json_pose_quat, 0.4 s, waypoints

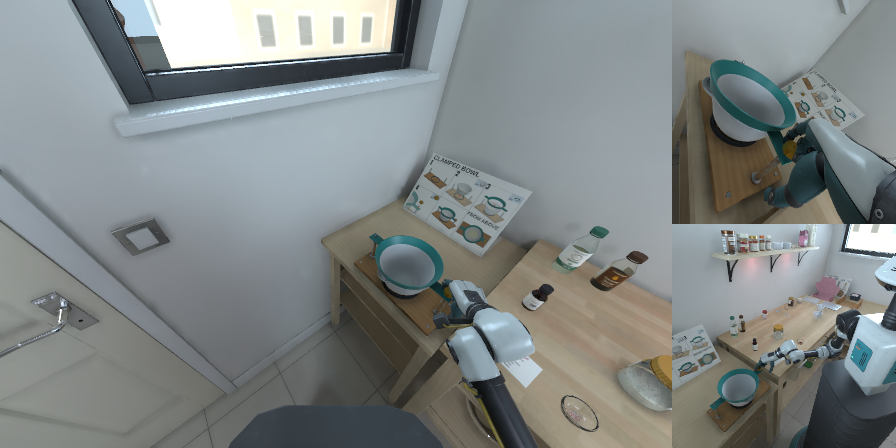R 406 -319 131, 29 -4 -96, 95 -13 29, 48, tips 15 4 124, 19 91 125, 6 44 74, -10 40 66, -21 39 60. Base. Head 0 41. Camera 76 -3 719, 75 0 -66, 0 -100 0
{"arm": {"position": [0.406, -0.319, 0.131], "rotation": [0.111, 0.745, 0.650, 0.095], "gripper": 0.048, "thumb": [0.015, 0.004, 0.124], "index": [0.019, 0.091, 0.125], "middle": [0.006, 0.044, 0.074], "ring": [-0.010, 0.040, 0.066], "little": [-0.021, 0.039, 0.060]}, "base": [0.000, 0.000, 0.000], "head": [-0.001, 0.719]}

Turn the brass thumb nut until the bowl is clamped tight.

{"arm": {"position": [0.392, -0.340, 0.131], "rotation": [0.111, 0.748, 0.648, 0.095], "thumb": [0.015, 0.005, 0.124], "index": [0.014, 0.090, 0.125], "little": [-0.021, 0.039, 0.059]}}
